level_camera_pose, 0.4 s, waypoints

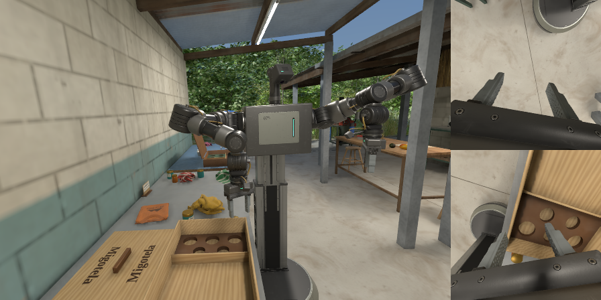R 35 409 790, 0 100 0, -87 -1 -49, 66. L 574 264 837, -1 100 -1, 44 1 90, 75. Base. Camera 602, -1 19 98, 100 5 0
R509602448500600500413499451066 L644566459499600499544501590075 B500500500

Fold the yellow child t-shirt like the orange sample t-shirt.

R509602447 L643566459 B500500475
